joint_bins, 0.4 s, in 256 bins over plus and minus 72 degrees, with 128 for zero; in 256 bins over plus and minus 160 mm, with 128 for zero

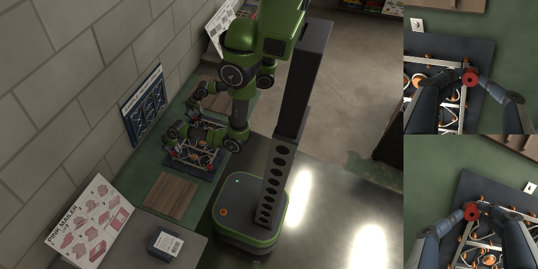R joints -16 -5 81 8 -40 166, 448 -109 846, -5 -3 -100, -91 -42 6, 23, tips 0 -21 145, 12 20 147, -12 19 147. L joints -7 -7 83 -7 -40 -168, 447 184 845, -6 0 -100, 100 1 -6, 24, tips 0 21 145, 12 -19 146, -12 -20 147. Torso joints 825. Base. Camera -175 1029 2211, 29 -58 -76, -91 -42 -4

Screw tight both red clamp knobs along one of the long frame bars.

128 128 128 128 128 128 72 128 124 129 128 132 128 128 132 128 128 128 128 128 127 128 72 128 133 128 128 124 128 128 125 128 128 128 128 128
